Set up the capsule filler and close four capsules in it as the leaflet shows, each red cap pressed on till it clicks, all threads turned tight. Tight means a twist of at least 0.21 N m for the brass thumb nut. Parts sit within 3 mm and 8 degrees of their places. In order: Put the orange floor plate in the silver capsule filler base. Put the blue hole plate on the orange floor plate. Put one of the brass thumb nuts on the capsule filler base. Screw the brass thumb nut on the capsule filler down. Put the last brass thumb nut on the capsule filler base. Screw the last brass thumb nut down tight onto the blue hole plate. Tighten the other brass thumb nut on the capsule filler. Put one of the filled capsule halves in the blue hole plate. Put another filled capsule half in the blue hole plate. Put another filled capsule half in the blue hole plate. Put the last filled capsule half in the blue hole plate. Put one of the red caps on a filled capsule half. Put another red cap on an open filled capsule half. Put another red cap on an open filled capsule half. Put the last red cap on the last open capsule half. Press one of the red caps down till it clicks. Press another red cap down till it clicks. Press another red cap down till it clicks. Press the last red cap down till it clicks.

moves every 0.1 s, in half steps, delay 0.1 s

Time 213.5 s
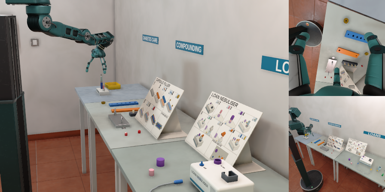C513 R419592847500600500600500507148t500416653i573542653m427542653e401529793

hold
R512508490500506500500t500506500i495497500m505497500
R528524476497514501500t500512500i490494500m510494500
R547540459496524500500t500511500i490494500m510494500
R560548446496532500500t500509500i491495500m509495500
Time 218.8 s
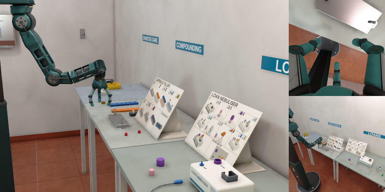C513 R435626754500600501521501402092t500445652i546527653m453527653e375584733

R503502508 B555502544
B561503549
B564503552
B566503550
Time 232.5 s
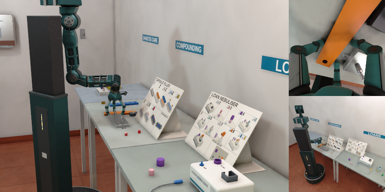C513 R450656796500600500518500402073t500456653i539522652m460523652e388592781

Rt500497499i490494500m510494500
Rt500501499i499500500m507496500
Rt500515497i492495498m508495498
Rt500526493i482489492m517490493
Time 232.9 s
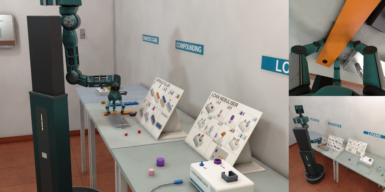C513 R450656796500600500518500402064t500455652i533519652m467519653e388592781

Rt500532490i472483487m526484488
R501492502i473483488m525484489
R500470500t500529491i476484489m521486491
R500444494500504500500i481486491m519487492
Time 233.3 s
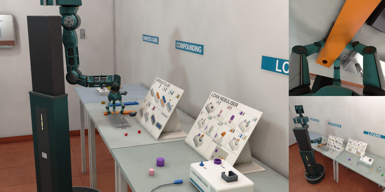C513 R450655796500600500518500402055t500456653i527516650m472516650e388592781

R499418482500514500500t500531490i482486491m517487492
R499418467500524500500i483485491m516487492
R498438455500532500500i483484491m516486492
R501460448500538500500i484484491m515485492
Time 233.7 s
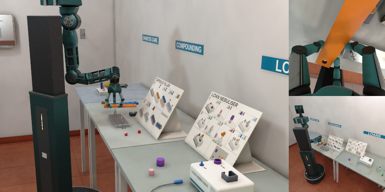C513 R450639791500600501505501400055t500456653i527516650m472516650e386592781

R501474448500538500500i484483491m515485492
R501482448500538500500i485482491m514484492
R501488448498538501500i485482491m514484493
R501492448498538501500i485482491m513484493
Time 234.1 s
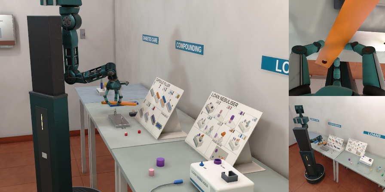C513 R450634780500600501477501403055t500456653i527516650m472516650e385592781

R501496448498538501500i486481491m513483493
R501498448500538500500i486481491m512483493
R501498448499538498500i487481491m512483493
R501498448498538499500i487481492m511483494
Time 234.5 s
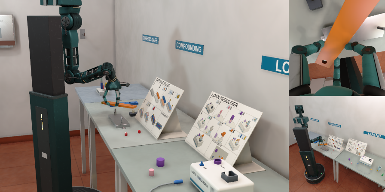C513 R450633769500600501450501413055t500456653i527516650m472516650e385592782

R501498448498538501500i488480492m511483494
R501498448498538501500i488480492m510483494
R501498448498538501500i488480492m510482494
R501498448499538498500i489480492m509482494
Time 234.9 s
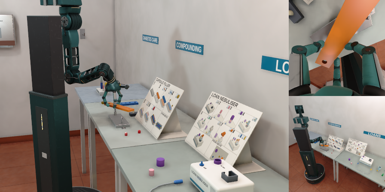C513 R450633757500600500427500431055t500456653i527516650m472516650e386592782

R501498448499538498500i489480492m509482494
R499498449498538501500i490479492m508482494
R501498448498538501500i490479492m508482494
R500498454498532501500i490479492m507481494
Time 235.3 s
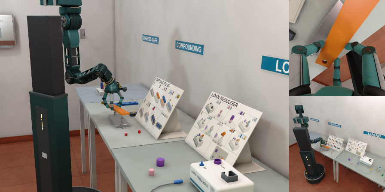C513 R450633746500600501411500455055t500456653i527516650m472516650e388592780

R499498467498524501500i491479493m507481495
R501498481499514498500i491480493m507481495
R500500492499506498500i491480493m507481495
R499500498i491480493m507481495
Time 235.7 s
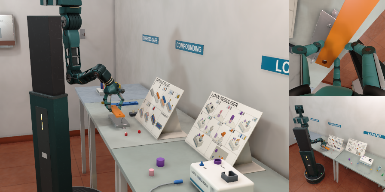C513 R451633739500600501405500470055t500456653i527516650m472516650e389592779

R500498500498500501500i491480493m507481495
R500498500i491480493m507481495
Ri491480493m507481495
R501502510t500532489i490480493m506481495
